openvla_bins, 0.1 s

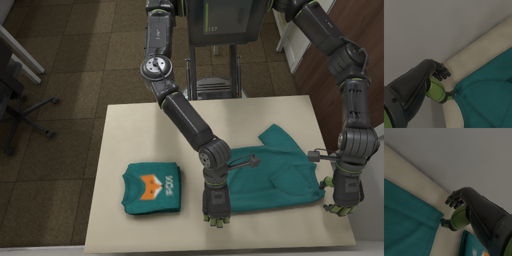R 88 245 668, 5 44 89, 7 89 -45, 41, tips 14 19 124, 21 75 125, 4 75 125, -12 76 122, -27 78 110. L 415 214 671, 5 43 90, -8 -90 43, 42, tips 15 -18 124, 21 -75 125, 4 -75 126, -12 -76 122, -28 -77 110. Base. Camera 780, -4 -44 -90

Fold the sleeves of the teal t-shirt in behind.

127 124 127 128 128 128 110 128 128 128 128 128 128 128 128 128 128 128 128 128 128 128 127 123 126 128 128 128 112 128 128 128 128 128 128 128 128 128 128 128 128 128 128 128 128 128 128
